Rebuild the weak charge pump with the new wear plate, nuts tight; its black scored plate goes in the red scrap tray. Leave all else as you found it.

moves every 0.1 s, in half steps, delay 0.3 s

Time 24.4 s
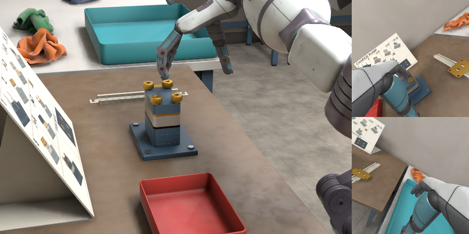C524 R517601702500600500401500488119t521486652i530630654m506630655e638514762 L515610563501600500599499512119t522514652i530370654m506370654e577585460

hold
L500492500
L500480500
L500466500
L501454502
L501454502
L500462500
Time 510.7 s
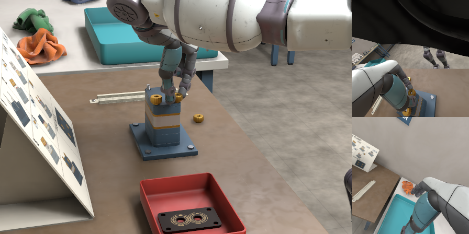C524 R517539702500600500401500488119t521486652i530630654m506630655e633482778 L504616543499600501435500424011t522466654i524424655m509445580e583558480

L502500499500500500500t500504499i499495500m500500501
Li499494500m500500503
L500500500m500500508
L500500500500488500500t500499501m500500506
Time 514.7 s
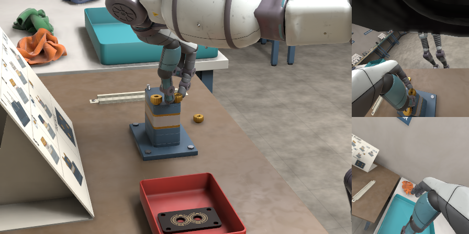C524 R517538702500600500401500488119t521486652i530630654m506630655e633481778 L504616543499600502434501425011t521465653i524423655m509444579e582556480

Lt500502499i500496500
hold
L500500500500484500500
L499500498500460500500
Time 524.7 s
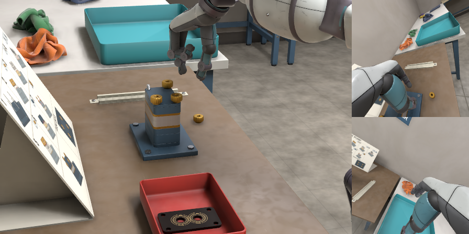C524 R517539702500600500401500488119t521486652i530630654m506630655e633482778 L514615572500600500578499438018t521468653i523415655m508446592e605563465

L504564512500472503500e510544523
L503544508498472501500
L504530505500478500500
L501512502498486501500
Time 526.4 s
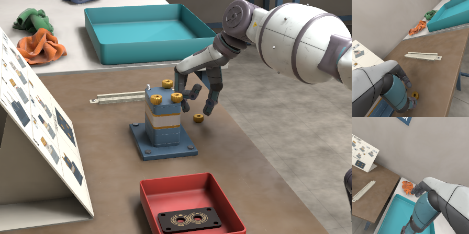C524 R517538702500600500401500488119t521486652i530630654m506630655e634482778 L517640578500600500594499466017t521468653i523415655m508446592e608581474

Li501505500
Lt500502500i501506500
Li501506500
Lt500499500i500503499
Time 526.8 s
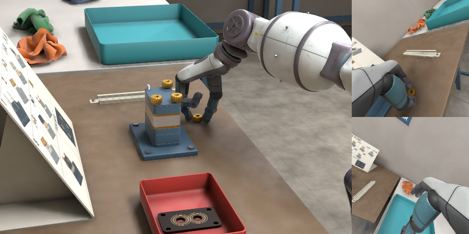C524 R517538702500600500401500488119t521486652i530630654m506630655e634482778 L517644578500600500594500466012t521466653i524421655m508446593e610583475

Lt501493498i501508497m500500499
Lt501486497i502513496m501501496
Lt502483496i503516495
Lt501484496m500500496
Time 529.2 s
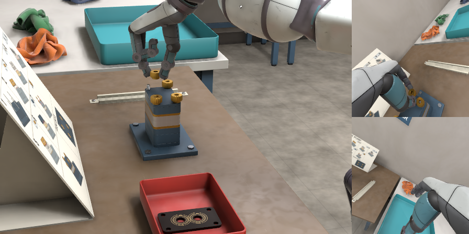C524 R517539702500600500401500488119t521486652i530630654m506630655e634482778 L490611561501600500594499466009t521464653i524425655m509445579e596565472

L499504498
hold
hold
L500500500
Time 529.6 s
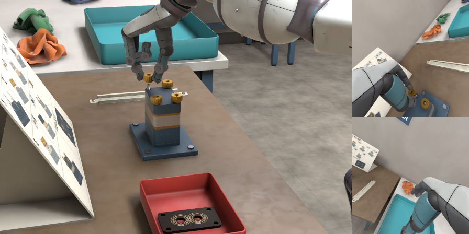C524 R517538702500600500401500488119t521486652i530630654m506630655e634482778 L488612560500600500594500466009t521464653i524425655m509445579e596565472

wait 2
L496504498
L495510496
L496512498
L498512501
L498512501
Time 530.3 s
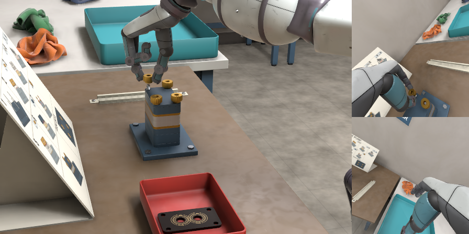C524 R517538702500600500401500488119t521486652i530630654m506630655e634482778 L488612560500600500594500466009t521464653i524425655m509445579e596565472

L501516502500502500500
L498514501500518500500
L497504502500538500500e495478491
L497504502500556500500i502514495m500499499e489462489
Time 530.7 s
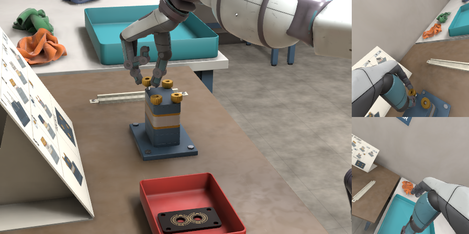C524 R517538702500600500401500488119t521486652i530630654m506630655e634482778 L487615559500600500594500466009t521465653i524426655m509445579e597566473

L497504502500570500500
L497504502502576499500
L498504504502578499500
L498504504502580499500
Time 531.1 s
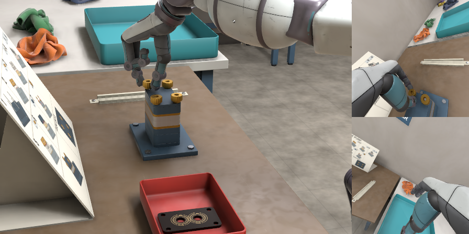C524 R517538702500600500401500488119t521486652i530630654m506630655e634482778 L487616560500600499580499440009t522465653i524426654m509444579e594560471

L498504504502584499500
L499504506502590499500
L501504504500592497500e432492566
L501504504499594498500
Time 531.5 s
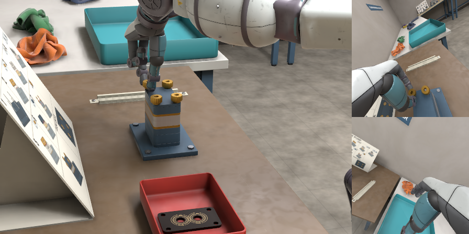C524 R517538702500600500401500488119t521486652i530630654m506630655e633482778 L487616560499600499536499407009t522465653i524426654m509444578e587560477

L501504504499594498500
L502506506499588498500t500489497i501509497
L502504506498574497500t500497499i500502499e443478564
L501504504498554497500t499500500i500499500
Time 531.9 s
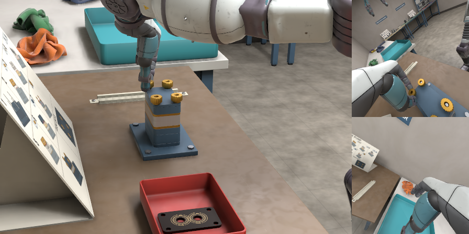C524 R517538702500600500401500488119t521486652i530630654m506630655e633481778 L488616561498600500472500404009t523465653i524426654m509444578e574558490

L501502502498528497500t499500500
L501500502499510498500i500499500
Lt500501500i500498500
Lt500503500i499496500
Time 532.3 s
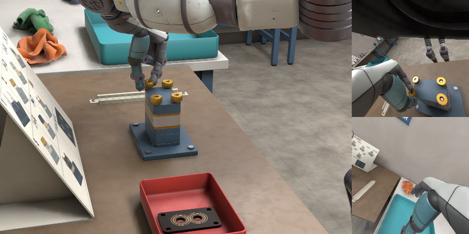C524 R517539702500600500401500488119t521486652i530630654m506630655e633482778 L488616562499600501432500427011t522466653i524425654m509444578e566555500

hold
Li500498500
L499502498500484500500t500499500i500497501m500501505
L500502497500460500500t500498500i500497501m500501507
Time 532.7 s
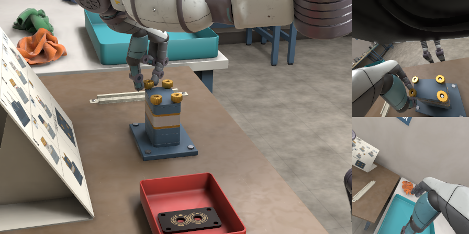C524 R517538702500600500401500488119t521486652i530630654m506630655e634482778 L488616562500600501431500428015t522469653i523422654m509444578e566555500

L501500494500442500500m500500507
L501498494500432500500i499498500m500499505e549512442
L499498496501428502500m500499504
L499500496501426502500
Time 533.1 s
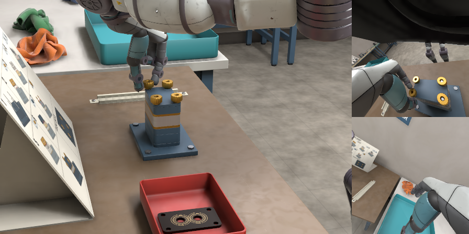C524 R517539702500600500401500488119t521486652i530630654m506630655e634482778 L488616562500600500445500417016t522469653i523418655m509445584e570557495

L500502497503426500500m500500503
L499500498502426503500e557504440
L499498498502426503500m500500502
L500498497502426503500m500501502
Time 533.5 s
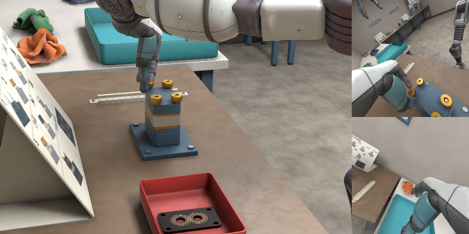C524 R517539702500600499401500488119t521486652i530630654m506630655e634482778 L488616561501600498492498400017t522468653i523416655m509444589e581559483

L502500496502426503500
L500498497502426503500t499499500i500502500m500501502
L502498499501426502500t500495500i501506500
L502500499501426502500t500495500i501506500
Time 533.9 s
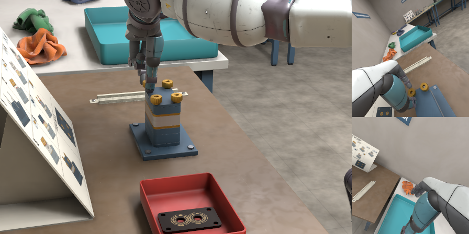C524 R517538702500600500401500488119t521486652i530630654m506630655e634482778 L487616560501600499543499410016t522468653i523416655m509445592e590559474

L502500499500430503500t500495500i501507500
L500498500500436503500t500501500i501506500e508514501
L501498502500456503500t501496499i501505499m500500499
Lt502489497i502510496m500500497
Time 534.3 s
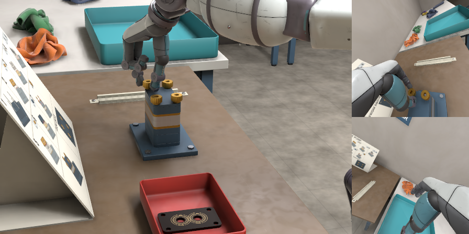C524 R517538702500600500401500488119t521486652i530630654m506630655e634482778 L488616559501600500583499444010t521464654i523422655m509446593e595560470

L501500502500508500500t502482495i502515494m500501496
L500500503500532500500t503482495i502516494m500500496
L500498503500552500500i502516495m500500496e491466489
L500498503500564500500m500500496
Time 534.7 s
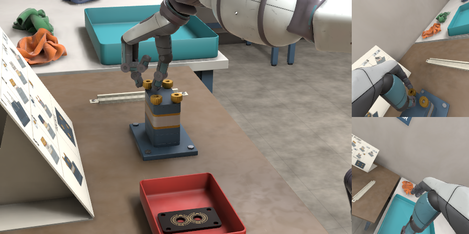C524 R517539702500600500401500488119t521486652i530630654m506630655e633482778 L488616559500600500594499466008t521464653i524424655m509446591e596561471

L498498504500570500500m500500496
L499498506502574499500m500500496
L501498504502574499500
L501500504502578499500m500500496
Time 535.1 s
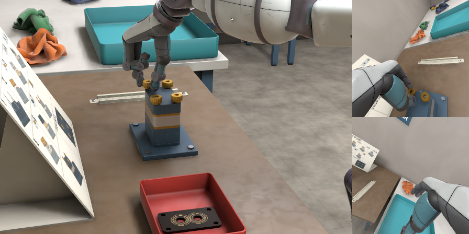C524 R517538702500600500401500488119t521486652i530630654m506630655e634482778 L488616560500600499574499433007t521463653i524424655m509446586e593556470

L501500504500582497500e450500546
L502498506500588497500
L504498505499590498500m500499498
L504500505499592498500
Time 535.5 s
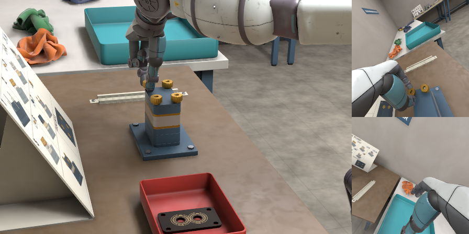C524 R517538701500600500401500488119t521486652i530630654m506630655e633482778 L487616560499600500529500404007t521463653i524424655m509446581e586556477

L504498505498592497500t503484496i502514495m500499499e427480579
L505498504498582497500t501492498i501507498
L505498504496566498500t499500500i500499500m500501501
L504500502496542498500t499500500
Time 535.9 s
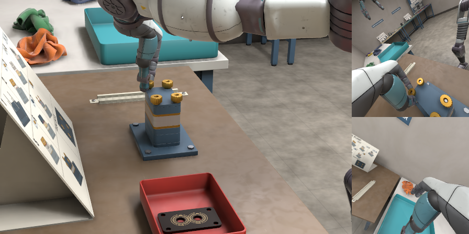C524 R517539702500600500401500488119t521486652i530630654m506630655e633481778 L488616561498600501466501406008t521463653i524424655m509445579e573555490

L503498500496520498500t500500499i500499500
Lt500499499i500499500
Lt500500499i500498500
L500502500t500502500i499495500
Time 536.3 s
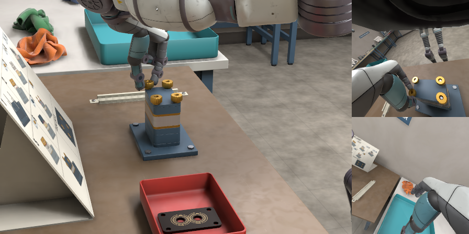C524 R517539702500600500401500488119t521486652i530630654m506630655e633482778 L488616561499600501432500427011t521466654i524423655m509446580e566553499

Lt500503500i499496500
hold
L499500498500484500500t501500500i500498500m500500503
L499500498500460500500t501498500m500500507e525506463
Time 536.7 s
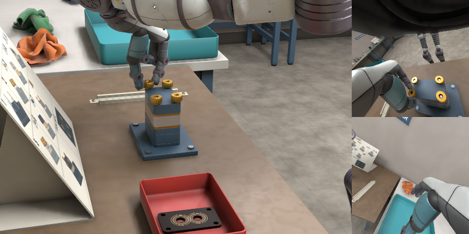C524 R517538702500600500401500488119t521486652i530630654m506630655e634482778 L488616561500600500431500428014t520468653i523420655m509446580e566553499

L499502496500432500500m500500507
L498500494500408500500i500499500
L498498494501398502500m499500503e578514414
L499498493502398503500m499500503
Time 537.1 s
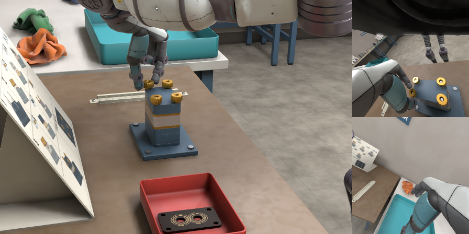C524 R517539702500600500401500488119t521486652i530630654m506630655e634482778 L488616561500600499445499416016t521468653i523417655m509446585e570554493

L499498496502404503500
L500502497502412503500m500500503e562496439
L499500498502420503500t500501500m500500504
L500500497502422503500t500497500i500503500e547510466
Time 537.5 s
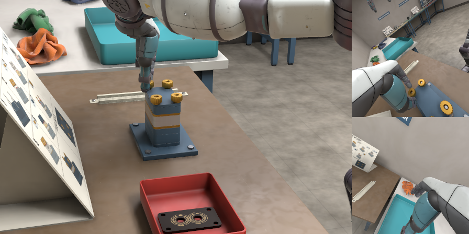C524 R517538701500600500401500488119t521486652i530630654m506630655e634482778 L488616560501600498512498401015t521467653i523416655m508446589e584556478

L503500498502422503500t500496500i500505500e547552486
L503500498502420503500e546582504
L502500496500424503500t500501500i500505500e534572514
L499498496500434503500i501505500
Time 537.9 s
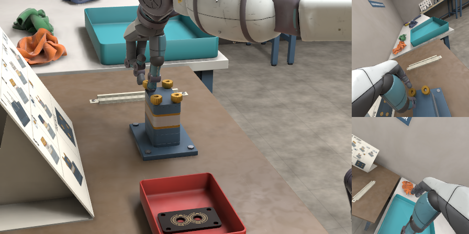C524 R517539702500600500401500488119t521486652i530630654m506630655e634482778 L487616560501600499564498423014t521466653i523418655m508446593e593559471

L497498500500458503500t501499500i500502500
L500504500498484501500t501492499i501507498m500500497
L500502500498512501500t502486497i502512496m500501496
L500500500498534501500t502486497m500501496
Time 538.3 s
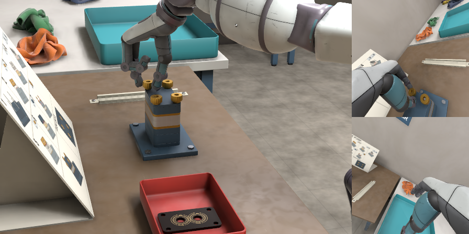C524 R517538702500600500401500488119t521486652i530630654m506630655e634482778 L488616559501600501593499463011t521466653i524423655m508446593e598569474

L498500501498556501500t501485496i502513496m500500496
L500500503500572500500i502514495m500500496
L500500503502580499500t501484496i502516495m500500496
L500500503502580499500m500500496
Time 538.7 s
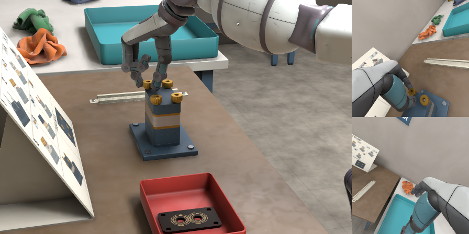C524 R517538702500600500401500488119t521486652i530630654m506630655e633482778 L488616559500600500590500456007t521463653i524424655m508447590e598568473

L500500503502582499500t502485496m500500496
L501500504500586497500m500500496
L502500503500590497500
L502500503499592498500m500499498
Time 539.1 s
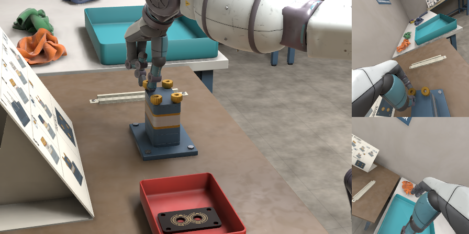C524 R517539702500600500401500488119t521486652i530630654m506630655e634482778 L487616560499600499555500416007t520462653i524424655m508446584e593564475

L504500505499592498500
L504500505498592497500m500498498e423466570
L504500502498586497500t502491498i502510497m500499499e429458565
L503500500498572497500t501498500i500501500m500501501
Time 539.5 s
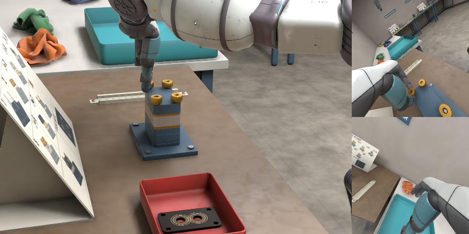C524 R517539702500600500401500488119t521486652i530630654m506630655e633481778 L487616560498600500487500401007t520462653i524424655m509446580e579563488

L503500500496550498500t501500500i500499500m500501501
L503500500496524498500i500499500m500501501
L502500499497508500500t500500499i500499500
L502500499i500499500
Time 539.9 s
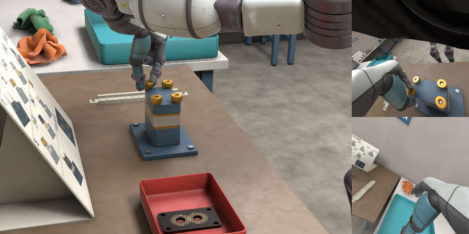C524 R517539702500600500401500488119t521486652i530630654m506630655e633481778 L488616561499600501436501423009t520464653i524423655m509445580e568557499

Lt500503500i499496500
Lt500503500
Lt500503500
L499500498500490500500t501501500i500498500m500500503
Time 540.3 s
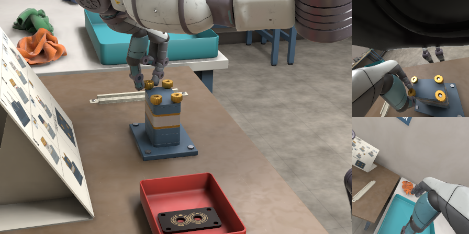C524 R517538702500600500401500488119t521486652i530630654m506630655e634482778 L488616561499600500431500428011t520465653i524422655m509446580e567557500

L499500498500470500500t501499501m500500505
L499502498500450500500e533510457
L499500498500436500500t501499500m500500508
L500500497501428502500
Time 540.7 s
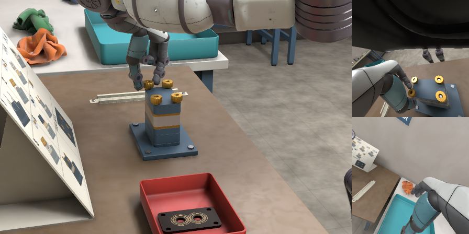C524 R517539702500600500401500488119t521486652i530630654m506630655e634482778 L488616561499600500432500426016t520468653i523418655m509446581e567557500

L499500498503426500500m500499506
L499498498504426502500m500500503e559512439
L499498498502426503500m500500502
L500500497502426503500m500500501
